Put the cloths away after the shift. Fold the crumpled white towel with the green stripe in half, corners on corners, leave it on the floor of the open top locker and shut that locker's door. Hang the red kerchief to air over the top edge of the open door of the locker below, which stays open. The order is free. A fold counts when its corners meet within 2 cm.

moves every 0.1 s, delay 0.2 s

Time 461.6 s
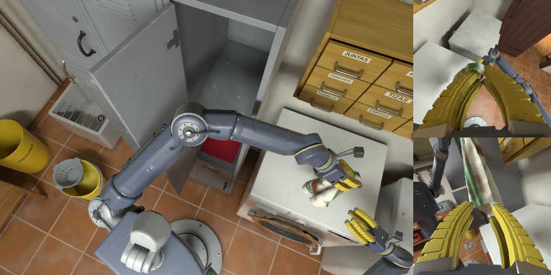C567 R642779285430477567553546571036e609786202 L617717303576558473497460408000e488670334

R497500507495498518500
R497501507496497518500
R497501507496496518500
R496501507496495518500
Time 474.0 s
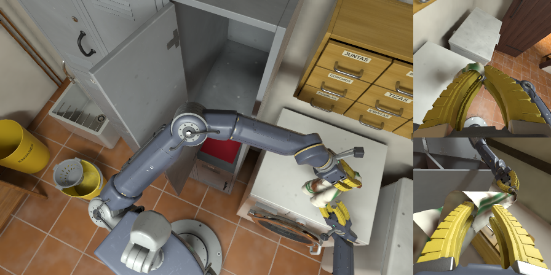C567 R622776298452427549556432453034e611781202 L617717303576558473497460408000e488670334

R501497501500499500500
hold
hold
hold
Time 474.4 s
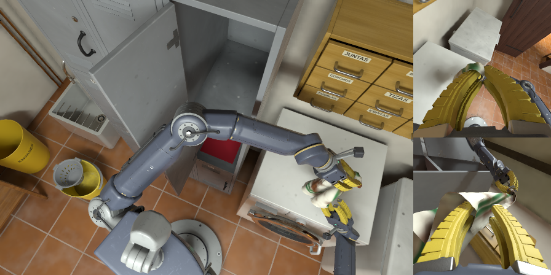C567 R623774298451427548557432454034e612780203 L617717303576558473497460408000e488670334

hold
hold
hold
R500500500500500500466
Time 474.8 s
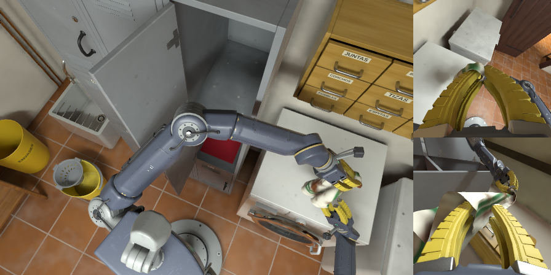C567 R623774298451427548557432454034e612780203 L617717303576558473497460408000e488670334

hold
hold
hold
hold
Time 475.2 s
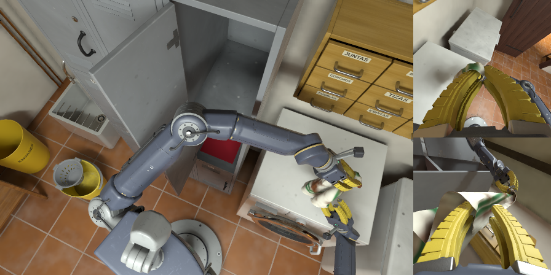C567 R623774298451427548557432454027e612780203 L617717303576558473497460408000e488670334

hold
hold
hold
hold
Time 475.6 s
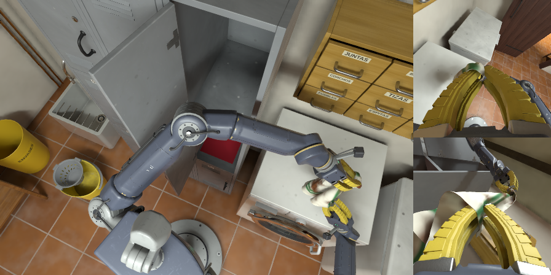C567 R623774298451427548557432454000e612780203 L617717303576558473497460408000e488670334

hold
hold
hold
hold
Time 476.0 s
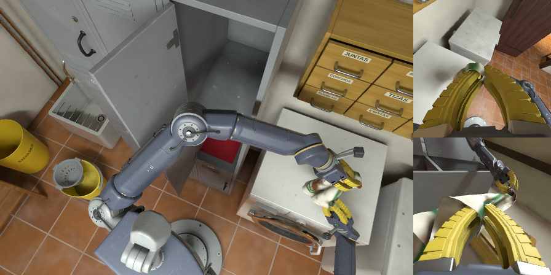C567 R623774298451427548557432454000e612780203 L617717303576558473497460408000e488670334

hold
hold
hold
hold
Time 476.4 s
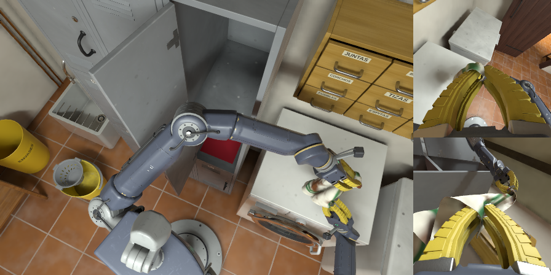C567 R623774298451427548557432454000e612780203 L617717303576558473497460408000e488670334

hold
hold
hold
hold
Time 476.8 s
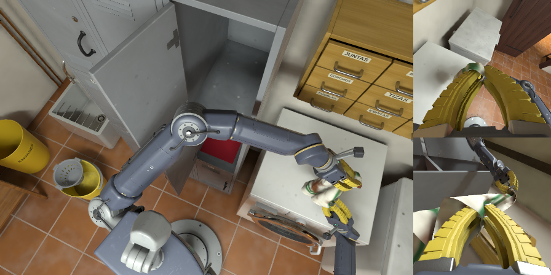C567 R623774298451427548557432454000e612780203 L617717303576558473497460408000e488670334

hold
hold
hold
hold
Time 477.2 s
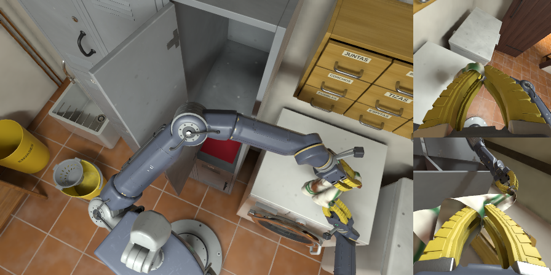C567 R623774298451427548557432454000e612780203 L617717303576558473497460408000e488670334

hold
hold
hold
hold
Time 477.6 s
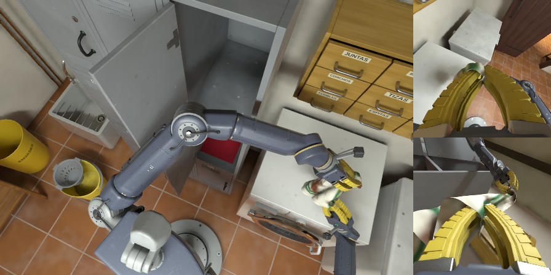C567 R623774298451427548557432454000e612780203 L617717303576558473497460408000e488670334

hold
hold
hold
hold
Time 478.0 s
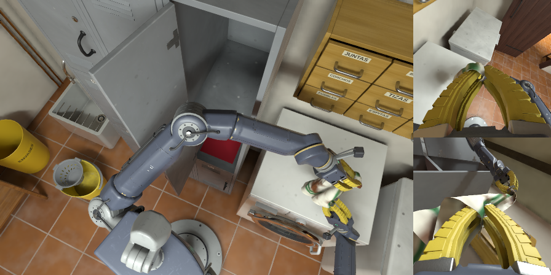C567 R623774298451427548557432454000e612780203 L617717303576558473497460408000e488670334

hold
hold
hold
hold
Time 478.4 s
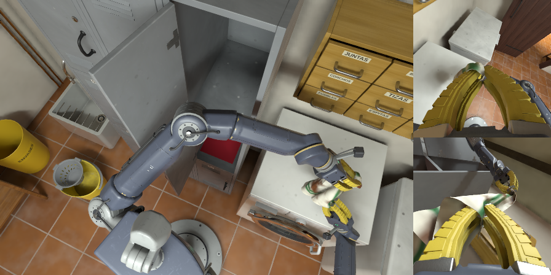C567 R623774298451427548557432454000e612780203 L617717303576558473497460408000e488670334

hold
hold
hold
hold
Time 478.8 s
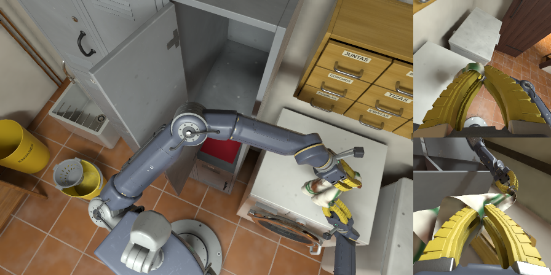C567 R623774298451427548557432454000e612780203 L617717303576558473497460408000e488670334

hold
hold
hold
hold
